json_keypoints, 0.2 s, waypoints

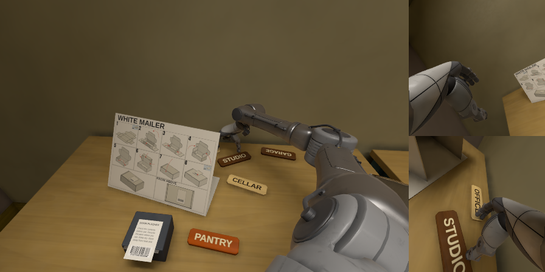R 603 -647 31, -6 -5 -100, 92 39 -8, 90, tips 10 -1 133, 26 104 135, 7 105 135, -11 44 72. L 521 330 467, 52 -45 -73, -56 47 -69, 75, tips 11 -6 134, 25 -96 135, 7 -96 135, -11 -97 131. Base. Head -42 36. Camera 119 -58 654, 60 -54 -59, -67 -74 0
{"right": {"points": [610.7, -641.0, 150.5, 552.9, -668.6, 35.2, 653.7, -626.3, 26.6], "thumb": [10.1, -1.4, 133.4], "index": [25.7, 103.9, 135.3], "middle": [7.5, 105.0, 135.0], "ring": [-10.6, 43.7, 71.6]}, "left": {"points": [458.6, 383.7, 554.0, 495.2, 352.2, 434.4, 547.8, 308.1, 499.5], "thumb": [11.2, -5.6, 134.2], "index": [24.9, -96.4, 135.5], "middle": [6.8, -96.5, 135.1], "ring": [-11.4, -96.9, 131.4]}, "base": [0.0, 0.0, 0.000], "head": [-0.732, 0.627]}

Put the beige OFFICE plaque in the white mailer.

{"right": {"points": [597.8, -668.3, 148.3, 540.3, -698.8, 33.8, 637.7, -651.4, 23.9], "thumb": [9.8, -1.5, 133.4], "index": [25.7, 103.0, 136.1], "middle": [6.9, 103.3, 135.4], "ring": [-10.6, 43.7, 71.7]}, "left": {"points": [458.7, 382.9, 554.3, 495.2, 351.6, 434.6, 547.9, 307.4, 499.7], "thumb": [10.8, -5.7, 134.1], "index": [24.9, -96.9, 135.4], "middle": [6.8, -96.8, 135.1], "ring": [-11.4, -97.0, 131.4]}, "base": [0.0, 0.1, 0.000]}
